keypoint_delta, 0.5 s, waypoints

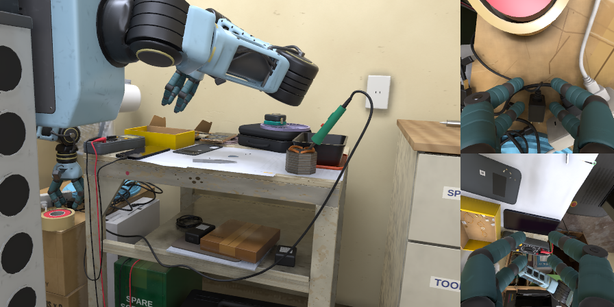R -144 79 1044, -46 89 6, -13 0 -99, 28, tips 19 -22 131, 19 22 131, -19 21 131, -19 -22 131. L -497 415 1210, 0 100 1, -100 0 0, 33, tips 18 25 131, 19 -25 131, -19 -25 131, -19 25 131. Base. Camera 841, 1 19 98, 100 -3 0

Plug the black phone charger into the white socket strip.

R500500500501501505499501496t500500500i500500500m500500500r500501499 L500500500517500501483500501t500491500i500509500m500508500r500495500 B500500500
